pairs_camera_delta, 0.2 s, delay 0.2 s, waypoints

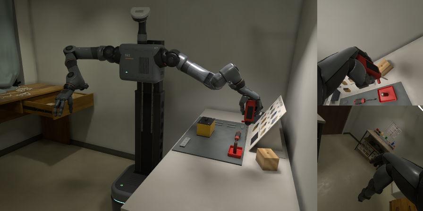R -532 40 1327, -8 99 12, -24 10 -97, 96, tips 17 -13 122, 29 106 123, 6 107 125, -13 40 66. L 441 36 1135, 3 94 33, -98 -4 20, 36, tips 10 -21 123, 26 -71 124, 6 -74 125, -14 -66 121. Base. Camera 613, 3 -96 -28

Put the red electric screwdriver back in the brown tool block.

R: position x=+0 y=+0 z=+0 rotation rx=-0.1 ry=+0.2 rz=+0.2 thumb thumb_x=+0 thumb_y=+0 thumb_z=+0 index index_x=+0 index_y=+0 index_z=+0 middle middle_x=+0 middle_y=+0 middle_z=+0 ring ring_x=+0 ring_y=+0 ring_z=+0 | L: position x=+95 y=+12 z=-12 rotation rx=-0.2 ry=-13.1 rz=-4.1 grip=-16 thumb thumb_x=+7 thumb_y=-33 thumb_z=-10 index index_x=-1 index_y=+19 index_z=-5 middle middle_x=+0 middle_y=+13 middle_z=-4 ring ring_x=-1 ring_y=+0 ring_z=+0 | base forward=+0 left=+0 turn_left=-0.1
